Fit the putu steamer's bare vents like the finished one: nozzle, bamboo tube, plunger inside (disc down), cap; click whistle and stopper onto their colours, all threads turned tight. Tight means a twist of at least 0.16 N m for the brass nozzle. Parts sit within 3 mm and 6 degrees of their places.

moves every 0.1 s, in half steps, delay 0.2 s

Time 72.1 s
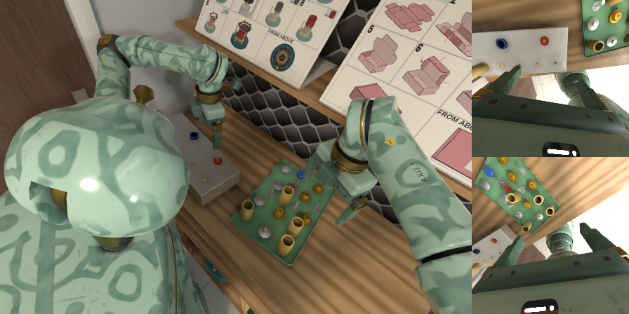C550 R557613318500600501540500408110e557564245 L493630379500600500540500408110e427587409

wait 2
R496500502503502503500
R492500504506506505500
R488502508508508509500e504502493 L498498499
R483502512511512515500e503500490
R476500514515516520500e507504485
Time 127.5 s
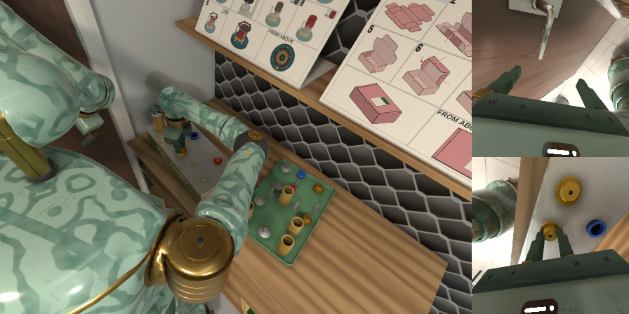C550 R464669399500600501535499594026e520615353 L396626377438575524560565453110e373539367

R503504497498614499500
R503504497498614499500
R503504497498614499500
R503504497498614499500
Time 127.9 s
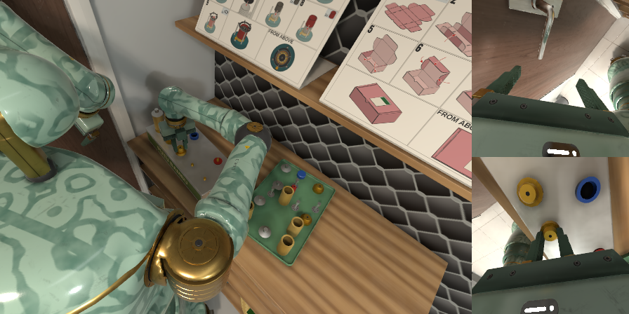C550 R464669399500600501593500537026e521608354 L396626377438575524560565453110e373539367

R503504497498614499500
R504504498498614499500e496478502
R504504498500612497500
R504504498500614497500
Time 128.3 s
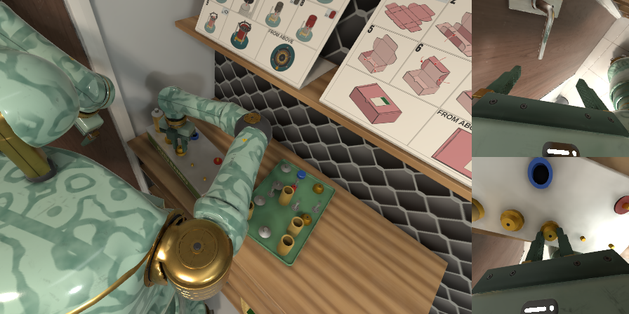C550 R464669399499600501589501455026e520602354 L396626377438575524560565453110e373539367

R505504497498606499500
R505504497498568499500
hold
R505504497498506499500
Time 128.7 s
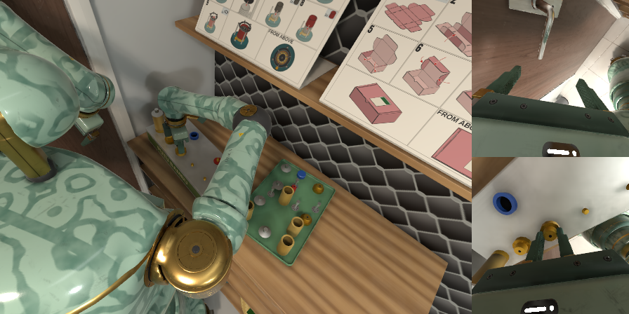C550 R464669399499600501523501403026e518595355 L396626377438575524560565453110e373539367

hold
hold
R501498498500500500500
hold
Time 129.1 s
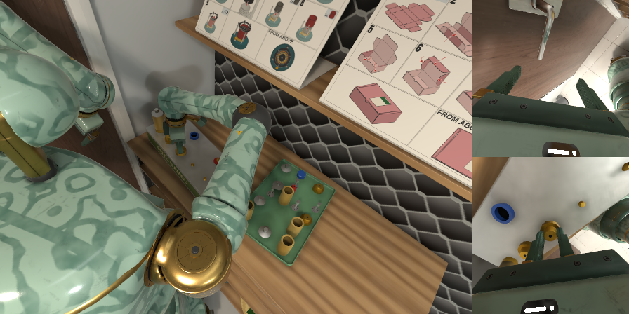C550 R464669399499600501518501402026e518595355 L396626377438575524560565453110e373539367

hold
hold
R501498498
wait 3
R498498499500500500521
hold
hold
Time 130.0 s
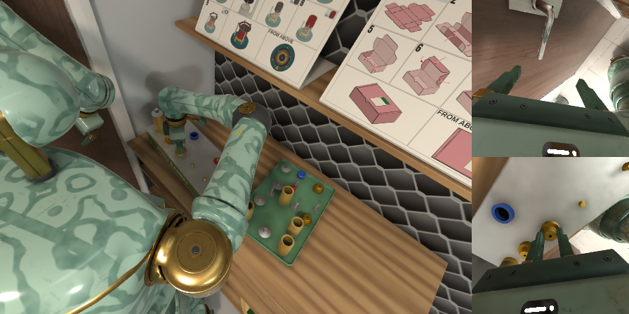C550 R464669399499600501518501402026e518595355 L396626377438575524560565453110e373539367

R501500498
hold
R501500498498472499500
R503502497498428499500
R503502497500398500500
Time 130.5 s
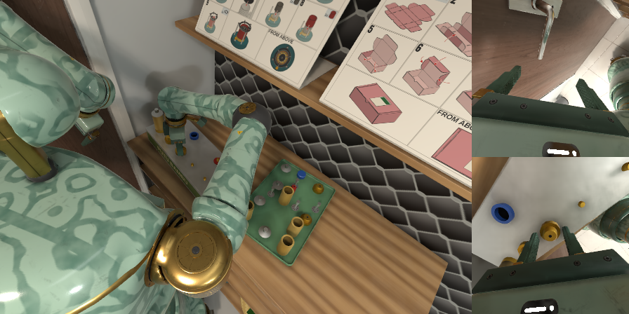C550 R464669399499600501518501402047e518595355 L396626377438575524560565453110e373539367

R501500498500390500500
R500498500500390500500
R500498500500390500500
R500498500500388500500
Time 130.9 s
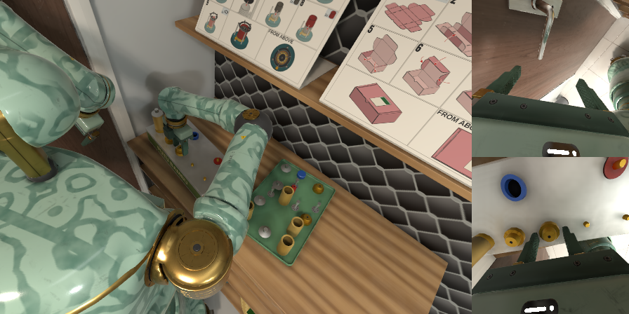C550 R464670399500600500574500433047e520600355 L396626377438575524560565453110e373539367

R498498499499390502500
R500498500499390502500
R500498500500390500500
R498498499500390500500
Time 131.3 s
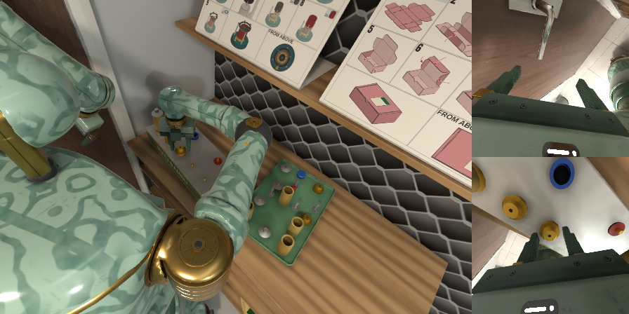C550 R464669399500600500600500509047e521606354 L396626377438575524560565453110e373539367

R498498499500390500500
R500500500500390500500
R501500498500392500500
R500500497500390500500
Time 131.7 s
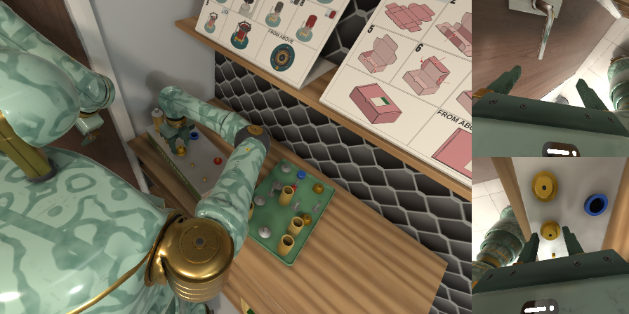C550 R464669399500600500561500579047e520612353 L396626377438575524560565453110e373539367

R498500499500390500500e494534495
R498500499499390502500
R500500500499390502500
R500500500502390501500
